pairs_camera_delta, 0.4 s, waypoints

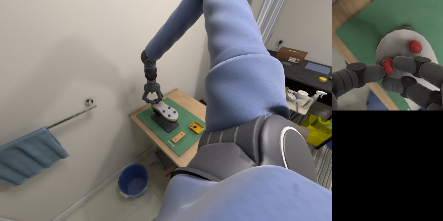R -94 -59 1034, 0 71 70, 100 -5 5, 3, tips 0 -16 159, 15 16 161, -15 2 157. Base. Head -50 44. Camera 848, 0 -72 -70

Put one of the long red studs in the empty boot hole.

position x=+0 y=+2 z=+1 rotation rx=+0.1 ry=+0.0 rz=+0.0 grip=-3 thumb thumb_x=+0 thumb_y=+6 thumb_z=-3 index index_x=+0 index_y=-10 index_z=-5 middle middle_x=+0 middle_y=+0 middle_z=+0 | base forward=+0 left=+0 turn_left=+0.0
